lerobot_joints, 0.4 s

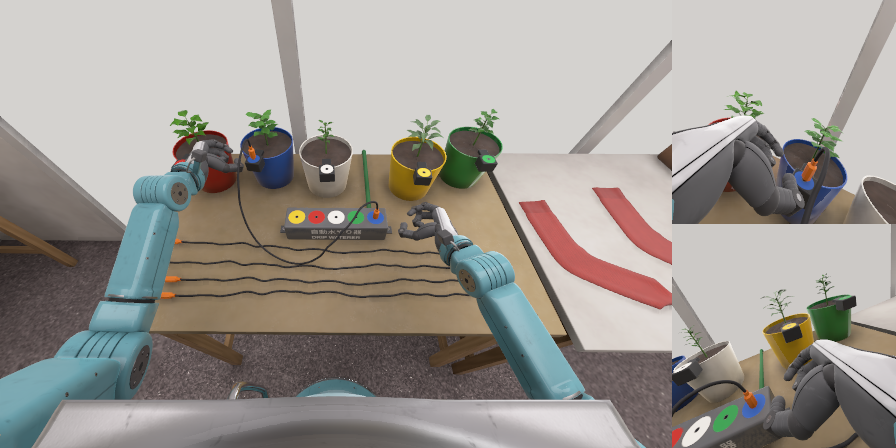R joints 0 21 -13 112 15 -34 76, 507 -164 100, 46 74 -49, 84 -53 -1, 16, tips 17 25 106, 17 68 108, 6 43 74. L joints 26 17 -4 91 26 -39 59, 652 250 172, 58 -65 -50, -78 -62 -9, 17, tips 16 -24 106, 17 -69 107, 6 -44 75. Torso joints 326. Base. Head 0 54. Camera 135 0 592, 59 0 -81, 0 -100 0
{"right_j1.pos": 0.5, "right_j2.pos": 20.8, "right_j3.pos": -12.9, "right_j4.pos": 111.9, "right_j5.pos": 15.1, "right_j6.pos": -33.9, "right_j7.pos": 76.0, "right_grip.pos": 16, "right_thumb_x.pos": 17.3, "right_thumb_y.pos": 25.2, "right_thumb_z.pos": 106.1, "right_index_x.pos": 17.4, "right_index_y.pos": 68.2, "right_index_z.pos": 107.8, "right_middle_x.pos": 6.4, "right_middle_y.pos": 43.2, "right_middle_z.pos": 73.8, "left_j1.pos": 25.9, "left_j2.pos": 17.2, "left_j3.pos": -3.8, "left_j4.pos": 90.7, "left_j5.pos": 25.6, "left_j6.pos": -39.4, "left_j7.pos": 59.5, "left_grip.pos": 18, "left_thumb_x.pos": 16.2, "left_thumb_y.pos": -23.9, "left_thumb_z.pos": 106.0, "left_index_x.pos": 17.2, "left_index_y.pos": -68.7, "left_index_z.pos": 107.4, "left_middle_x.pos": 5.9, "left_middle_y.pos": -43.9, "left_middle_z.pos": 75.2, "t1.pos": 325.9, "forward.pos": 0.0, "left.pos": 0.0, "turn_left.pos": 0.0, "pan.pos": 0.0, "tilt.pos": 53.9}

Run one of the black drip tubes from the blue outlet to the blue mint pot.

{"right_j1.pos": 0.5, "right_j2.pos": 20.7, "right_j3.pos": -12.9, "right_j4.pos": 111.9, "right_j5.pos": 15.0, "right_j6.pos": -33.9, "right_j7.pos": 76.0, "right_grip.pos": 17, "right_thumb_x.pos": 17.5, "right_thumb_y.pos": 25.1, "right_thumb_z.pos": 106.0, "right_index_x.pos": 17.4, "right_index_y.pos": 68.1, "right_index_z.pos": 107.9, "right_middle_x.pos": 6.4, "right_middle_y.pos": 43.3, "right_middle_z.pos": 73.6, "left_j1.pos": 25.1, "left_j2.pos": 20.6, "left_j3.pos": -1.5, "left_j4.pos": 94.4, "left_j5.pos": 30.8, "left_j6.pos": -46.5, "left_j7.pos": 61.6, "left_grip.pos": 16, "left_thumb_x.pos": 16.8, "left_thumb_y.pos": -25.6, "left_thumb_z.pos": 106.1, "left_index_x.pos": 17.6, "left_index_y.pos": -67.9, "left_index_z.pos": 108.0, "left_middle_x.pos": 5.8, "left_middle_y.pos": -43.9, "left_middle_z.pos": 74.9, "t1.pos": 325.9, "forward.pos": 0.1, "left.pos": 0.0, "turn_left.pos": 0.0, "pan.pos": 0.0, "tilt.pos": 53.9}
